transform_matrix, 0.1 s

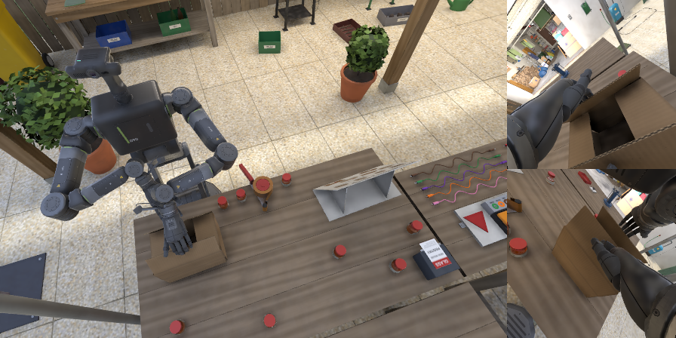R 368 14 238, 2 2 -100, 94 35 3, 29, tips 55 104 75, 27 143 97, 5 151 106, -17 145 98, -40 123 86. L 568 22 262, 19 -1 -98, -98 3 -19, 0, tips 55 -104 75, 21 -84 126, 3 -84 126, -13 -84 123, -33 -84 110. Base. Camera 982 235 1281, -51 15 -84, 36 93 -5
right matrix: -0.349 0.937 0.023 0.368 0.937 0.349 0.017 0.014 0.008 0.028 -1.000 0.238; gripper: 0.029; thumb: 0.055 0.104 0.075; index: 0.027 0.143 0.097; middle: 0.005 0.151 0.106; ring: -0.017 0.145 0.098; little: -0.040 0.123 0.086
left matrix: -0.034 -0.982 0.185 0.568 -0.999 0.033 -0.007 0.022 0.001 -0.186 -0.983 0.262; gripper: 0.000; thumb: 0.055 -0.104 0.075; index: 0.021 -0.084 0.126; middle: 0.003 -0.084 0.126; ring: -0.013 -0.084 0.123; little: -0.033 -0.084 0.110
base: 0.000 0.000 0.000

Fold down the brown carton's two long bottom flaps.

right matrix: -0.339 0.940 0.016 0.387 0.941 0.339 0.015 0.012 0.009 0.020 -1.000 0.224; gripper: 0.030; thumb: 0.056 0.103 0.075; middle: 0.001 0.157 0.096; ring: -0.018 0.145 0.097
left matrix: -0.034 -0.992 0.124 0.549 -0.999 0.033 -0.008 0.022 0.004 -0.124 -0.992 0.247; index: 0.022 -0.085 0.125; middle: 0.004 -0.084 0.127; ring: -0.013 -0.084 0.121; little: -0.033 -0.083 0.110
